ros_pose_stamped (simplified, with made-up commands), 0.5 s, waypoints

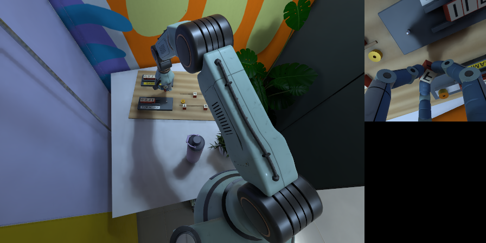R 606 166 840, 8 1 -100, 92 38 8, 17, tips 0 -10 145, 17 9 146, -17 9 146. Base. Head -12 63. Camera 31 197 1545, 44 -9 -89, -21 -98 0
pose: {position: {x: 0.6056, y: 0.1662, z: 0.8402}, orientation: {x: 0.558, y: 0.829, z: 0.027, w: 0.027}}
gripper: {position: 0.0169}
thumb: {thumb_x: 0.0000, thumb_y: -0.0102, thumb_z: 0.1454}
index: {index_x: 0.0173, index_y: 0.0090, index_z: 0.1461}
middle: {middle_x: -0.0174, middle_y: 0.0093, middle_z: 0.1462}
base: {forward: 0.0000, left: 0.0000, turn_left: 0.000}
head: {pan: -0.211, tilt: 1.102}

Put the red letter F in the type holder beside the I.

pose: {position: {x: 0.5610, y: 0.2188, z: 0.8293}, orientation: {x: 0.133, y: 0.989, z: 0.020, w: 0.057}}
gripper: {position: 0.0020}
thumb: {thumb_x: 0.0000, thumb_y: -0.0032, thumb_z: 0.1421}
index: {index_x: 0.0029, index_y: 0.0034, index_z: 0.1391}
middle: {middle_x: -0.0020, middle_y: 0.0046, middle_z: 0.1392}
base: {forward: -0.0005, left: -0.0002, turn_left: 0.000}
head: {pan: -0.212, tilt: 1.091}
